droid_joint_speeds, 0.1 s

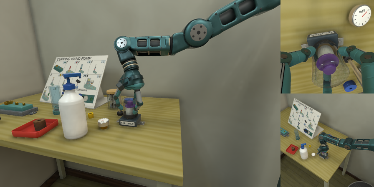R joints -17 55 35 21 -110 49, 599 171 73, 17 -10 -98, 86 -47 20, 55, tips 0 -35 152, 30 17 152, -32 19 152. Torso joints 811. Base. Camera 354 629 261, 38 -89 -24, -92 -39 -2

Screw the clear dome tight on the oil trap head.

[0.04, -0.20, 0.41, 0.39, 0.67, 1.90, 0.73, 0.000, 0.000, 0.000, 0.000, 0.000, 0.000, 0.000, 0.000, 0.000, 0.000, 0.000, 0.000, 0.00]
